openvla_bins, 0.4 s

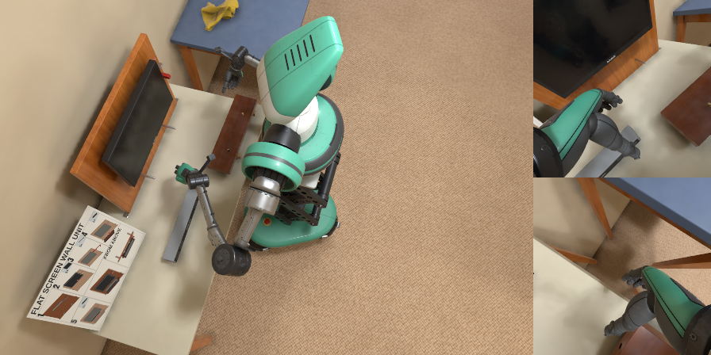R -202 -442 1809, -40 81 43, 7 -44 89, 94, tips 15 -7 124, 21 102 125, 4 101 125, -13 102 121, -28 101 104. L -299 -12 1519, 12 19 97, 84 50 -21, 94, tips 15 8 124, 21 -102 125, 4 -101 125, -13 -102 122, -27 -98 106. Base. Camera 2302, -2 -36 -93

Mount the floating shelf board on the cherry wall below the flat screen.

154 135 109 144 113 133 250 128 128 128 128 128 128 128 128 128 128 128 128 128 128 128 145 120 149 154 121 55 249 128 128 128 128 128 128 128 128 128 128 128 128 128 128 128 128 128 128
